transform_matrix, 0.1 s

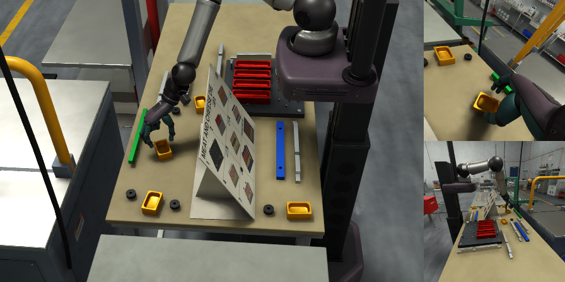R 520 90 910, -10 20 -98, 91 41 -1, 54, tips 15 12 124, 24 81 126, 6 81 125, -10 40 66, -21 39 60. Base. Camera 207 1258 2058, 9 -71 -70, -100 -9 -3
matrix: -0.400 0.912 -0.095 0.520 0.890 0.411 0.197 0.090 0.218 -0.006 -0.976 0.910; gripper: 0.054; thumb: 0.015 0.012 0.124; index: 0.024 0.081 0.126; middle: 0.006 0.081 0.125; ring: -0.010 0.040 0.066; little: -0.021 0.039 0.060
base: 0.000 0.000 0.000

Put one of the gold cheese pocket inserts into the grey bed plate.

matrix: -0.400 0.912 -0.095 0.519 0.890 0.411 0.197 0.092 0.218 -0.006 -0.976 0.902; thumb: 0.014 0.012 0.124
